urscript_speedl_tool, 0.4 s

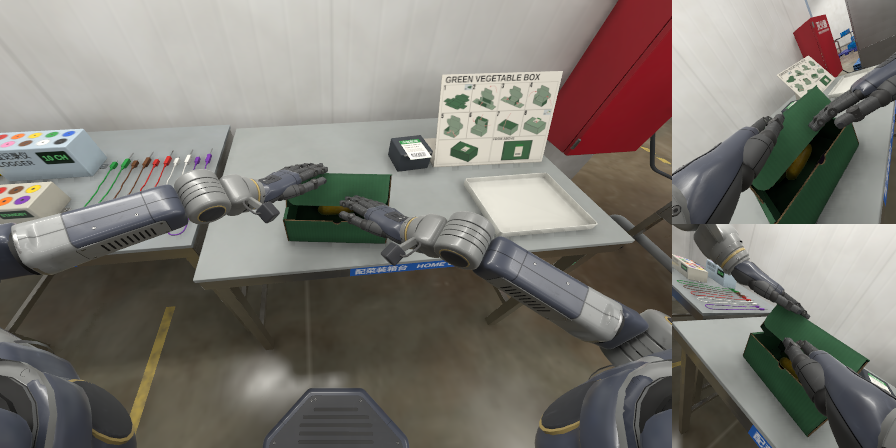R 59 466 338, -34 93 11, -44 -26 86, 30, tips 56 104 75, 27 143 96, 4 154 102, -16 147 95, -40 123 85. L -74 431 415, 34 92 19, -49 35 -80, 30, tips 55 -104 74, 27 -144 96, 4 -154 102, -18 -145 97, -39 -123 85. Base. Head 0 50. Camera 588, 0 77 64, 100 0 0

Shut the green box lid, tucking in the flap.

speedl(in_tool([-0.020, -0.018, 0.073, 0.00, 0.00, 0.00]), a=5) # right
rq_move(177) # right
set_thumb([0.000, 0.000, 0.000]) # right
set_index([0.000, 0.000, 0.000]) # right
set_middle([0.000, 0.000, 0.000]) # right
set_ring([-0.002, -0.004, 0.005]) # right
set_little([0.000, 0.000, 0.000]) # right
speedl(in_tool([-0.019, 0.059, 0.027, -0.39, 0.22, -0.16]), a=5) # left
rq_move(179) # left
set_thumb([0.000, 0.000, 0.000]) # left
set_index([0.000, 0.000, 0.000]) # left
set_middle([0.000, 0.008, 0.007]) # left
set_ring([0.000, 0.000, 0.000]) # left
set_little([0.000, 0.000, 0.000]) # left
set_base([0.000, 0.000, 0.000])
set_head([0.00, 0.00])
